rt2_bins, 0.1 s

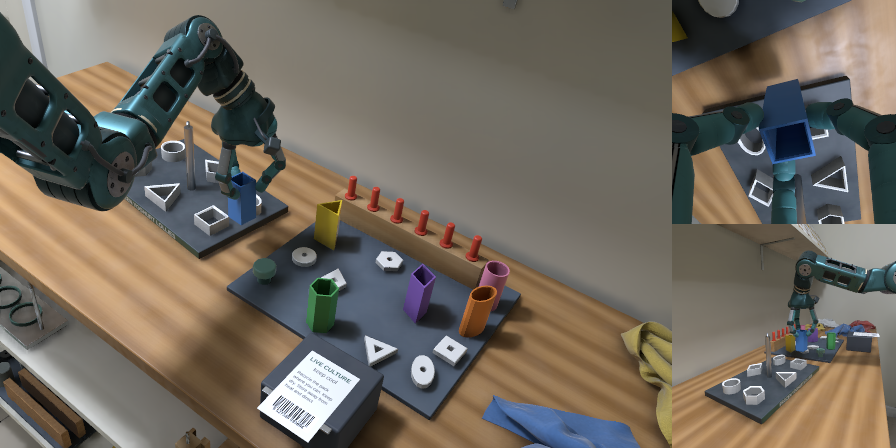R 552 84 132, 0 0 -100, -62 78 0, 35, tips 0 -26 151, 23 13 151, -22 12 151. Base. Camera -79 -485 711, 68 41 -61, 58 -81 10

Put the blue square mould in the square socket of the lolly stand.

0 126 141 126 128 128 128 220 128 128 128 128 128 128 128 128 128 128 128 128
